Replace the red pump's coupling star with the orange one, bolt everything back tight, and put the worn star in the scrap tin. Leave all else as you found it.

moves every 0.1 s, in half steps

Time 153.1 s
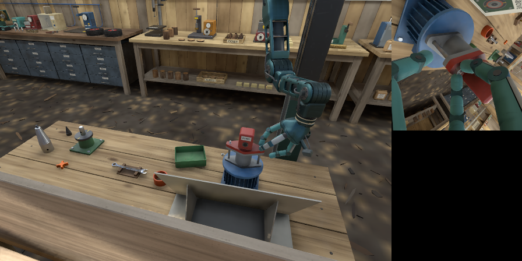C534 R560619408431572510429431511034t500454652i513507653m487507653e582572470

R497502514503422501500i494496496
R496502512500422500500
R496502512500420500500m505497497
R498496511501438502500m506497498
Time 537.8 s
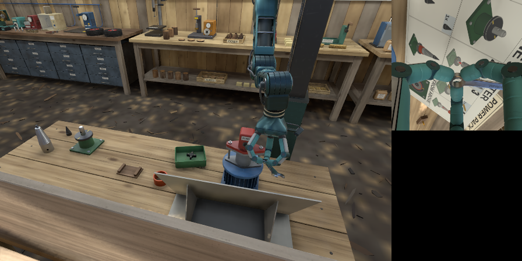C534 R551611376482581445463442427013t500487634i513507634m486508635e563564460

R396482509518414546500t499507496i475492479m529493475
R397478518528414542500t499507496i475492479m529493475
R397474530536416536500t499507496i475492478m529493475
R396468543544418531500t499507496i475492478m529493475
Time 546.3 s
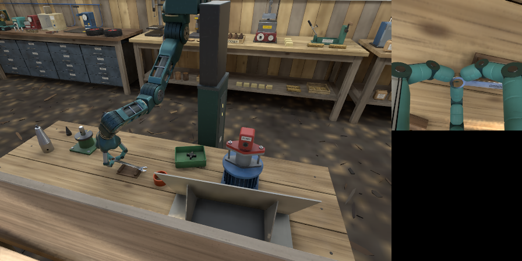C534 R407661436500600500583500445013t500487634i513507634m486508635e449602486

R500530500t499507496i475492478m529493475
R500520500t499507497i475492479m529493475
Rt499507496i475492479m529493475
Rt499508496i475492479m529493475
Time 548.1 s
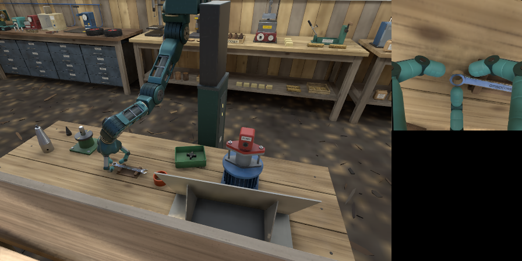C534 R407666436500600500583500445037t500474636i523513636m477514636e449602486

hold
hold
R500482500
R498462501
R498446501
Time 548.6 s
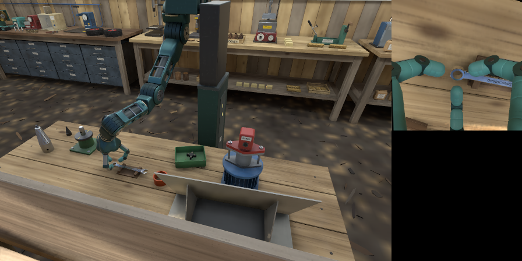C534 R407662436500600500583500445036t500474636i523513636m477513636e449602486

R500438500498500501500
R500428500488500508500
R502422503477500515500
R503418505470500520500
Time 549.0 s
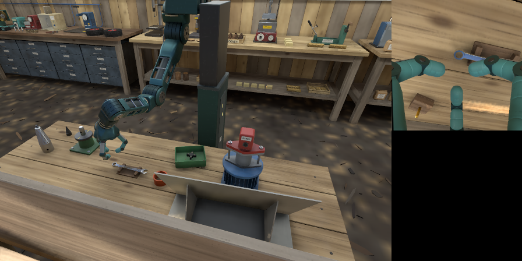C534 R407649436496600493583500445036t500474636i523513636m477513636e451606490

R503422505472500519500
R502452503481500511500
R500484500
hold
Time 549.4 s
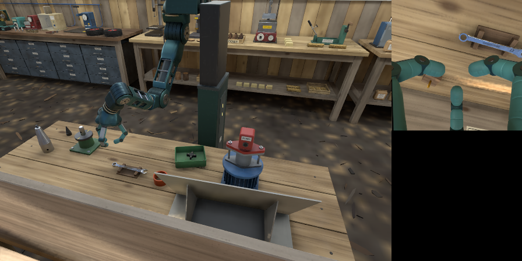C534 R407636436486596476583499445036t500474636i523513636m477513636e453611494

hold
R502486503495500503500t500498500i502501500m498501500
R504470509488500508500t500493503i507504503m493504503
R505466511487500509500t500489508i511507510m489507510
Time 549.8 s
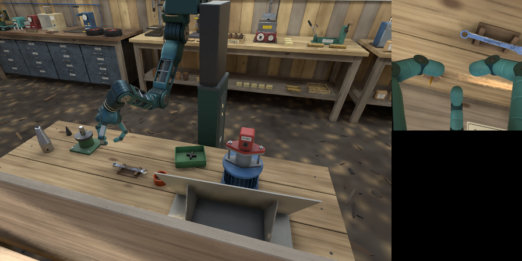C534 R407633437483595472583499445041t500471637i525514637m475514637e454612495

R504466509488500508500t500485515i515508515m490506513
R503466508488500508500t500484512i515509512m485509512
R503466508488500508500t500488508i510506507
R503466508487500509500t500494502
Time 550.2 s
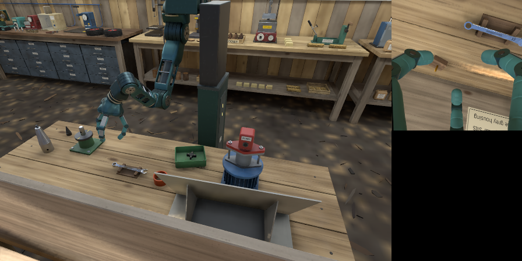C534 R408626438478591464583499445079t500453652i542524652m459524651e455614497

R503466508487500509500
R502468511487500509500t500498500
R502468511488500508500
R503466508488500508500
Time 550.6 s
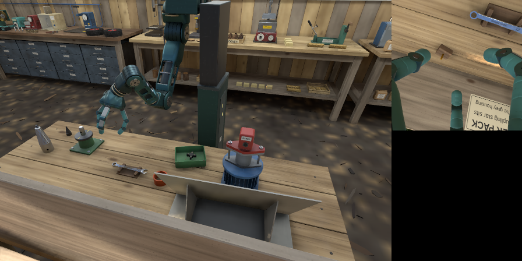C534 R408618440472585455583499445084t500450652i544525653m456525652e457616499

R504468507488500508500
R502480503492500506500
R499494503
hold
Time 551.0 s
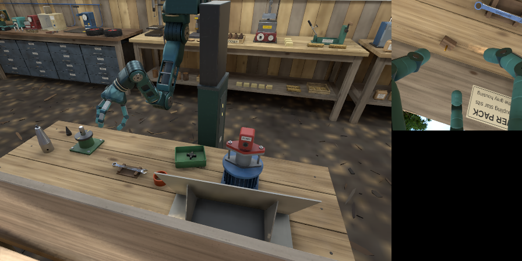C534 R408613441468581450584499445085t500449653i544525653m456525652e457617500

hold
hold
hold
hold
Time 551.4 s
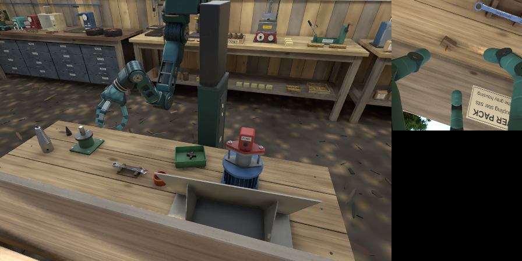C534 R408614441468581450584499445085t500449653i544525653m456525652e457617500

hold
hold
hold
hold
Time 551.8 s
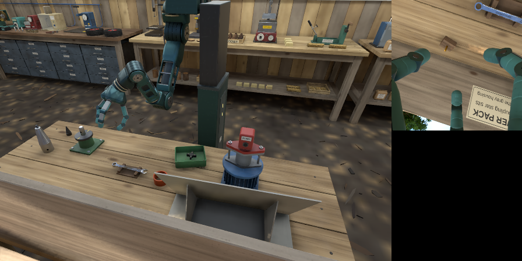C534 R408614441468581450584499445085t500449653i544525653m456525652e457617500

done
